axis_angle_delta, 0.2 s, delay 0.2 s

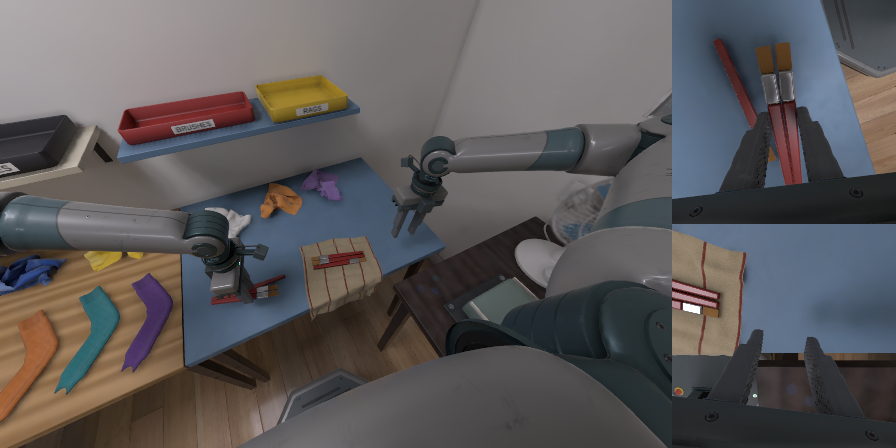R 447 -389 112, 1 7 -100, -13 -99 -8, 46. L 455 91 65, 0 0 -100, -98 20 0, 29. Base. Head -23 49. Camera 127 -31 651, 60 -25 -76, -38 -92 0

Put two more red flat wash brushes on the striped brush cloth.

right position: 0.0 0.0 0.0
left position: 0.8 -8.5 1.2; gripper: 2.4
base: 0.0 0.0 0.0
